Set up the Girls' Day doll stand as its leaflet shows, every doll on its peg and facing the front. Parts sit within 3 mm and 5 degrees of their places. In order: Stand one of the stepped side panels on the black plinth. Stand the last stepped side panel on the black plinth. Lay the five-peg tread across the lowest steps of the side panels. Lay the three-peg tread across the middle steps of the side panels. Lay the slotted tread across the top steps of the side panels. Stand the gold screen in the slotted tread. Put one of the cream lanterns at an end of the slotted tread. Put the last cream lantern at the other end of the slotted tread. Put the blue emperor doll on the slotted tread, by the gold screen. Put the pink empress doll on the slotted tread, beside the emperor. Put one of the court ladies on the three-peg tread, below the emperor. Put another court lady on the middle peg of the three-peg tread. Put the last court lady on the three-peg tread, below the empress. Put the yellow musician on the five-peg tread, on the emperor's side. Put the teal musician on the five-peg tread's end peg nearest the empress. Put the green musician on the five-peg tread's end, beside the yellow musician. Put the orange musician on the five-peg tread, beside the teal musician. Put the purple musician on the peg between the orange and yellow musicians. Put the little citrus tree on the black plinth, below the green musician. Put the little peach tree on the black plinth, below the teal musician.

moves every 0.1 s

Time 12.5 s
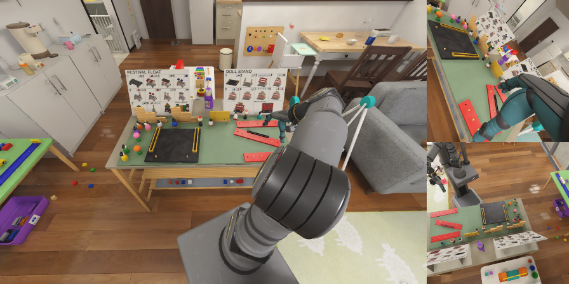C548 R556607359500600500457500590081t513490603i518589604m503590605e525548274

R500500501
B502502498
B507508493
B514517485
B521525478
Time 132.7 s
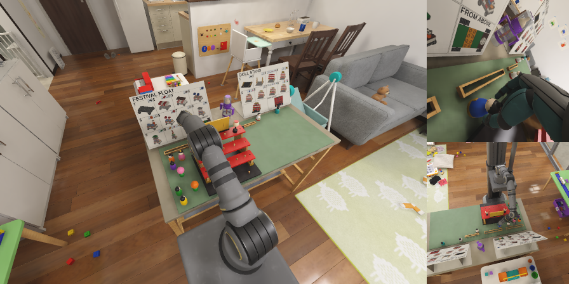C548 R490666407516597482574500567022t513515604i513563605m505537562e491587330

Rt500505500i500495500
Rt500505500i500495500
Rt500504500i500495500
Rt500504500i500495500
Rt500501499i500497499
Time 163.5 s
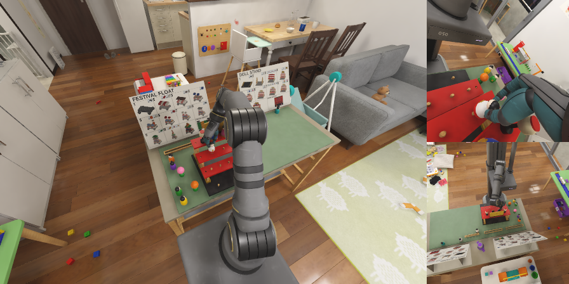C548 R501640368502600502433502426010t514523605i513553606m505538554e521565316

hold
hold
R502499501501499500500
R504499501502499501500
R504501501t500509498
R502504500
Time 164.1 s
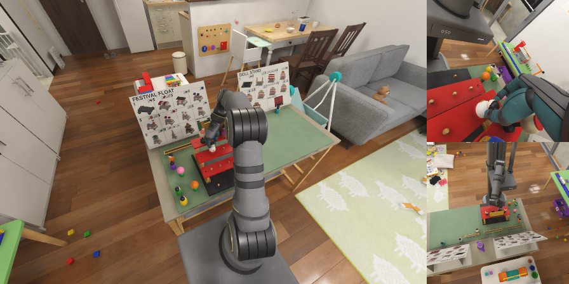C548 R502640368501600503434503425010t514523605i513553606m505538554e521565316

R500507500
R500508500
R500508500
R501507500
R500505501
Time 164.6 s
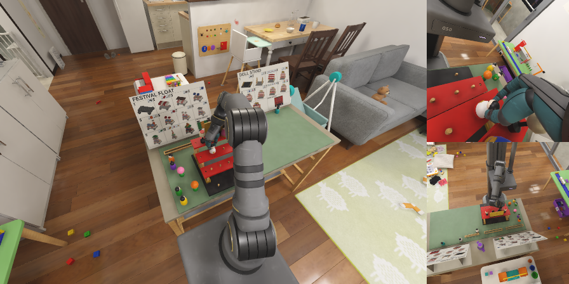C548 R502644368501600503433503425010t513523605i513553606m505538554e521566317

hold
hold
hold
R501499500t500507499i501494499
R501498500t500502500i500498500
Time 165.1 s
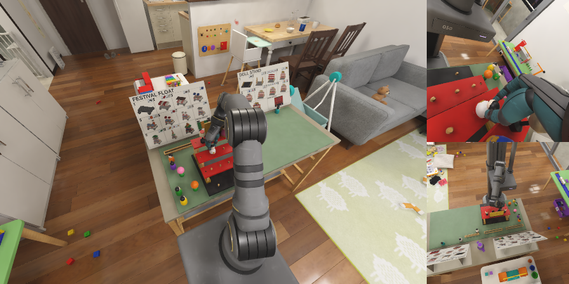C548 R502644369501600503434503425010t513523605i513554606m505538554e521566317

Rt500499500i500501500
R500498500t500498500
R500491500i500502499
R500482500t500498500i500502500
R500471500t500496500i500506500m500500501
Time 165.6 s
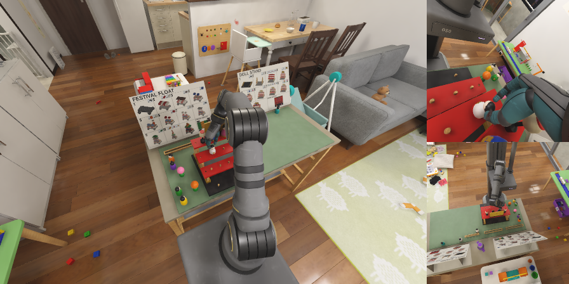C548 R502640368501600504434503425014t513521605i513556606m505538554e521565316

R500463500t500497500i500504500m500499504
R500461500m500500504
R500463500t500500499m500500505
R501476500m500500504
R501488500m500499503
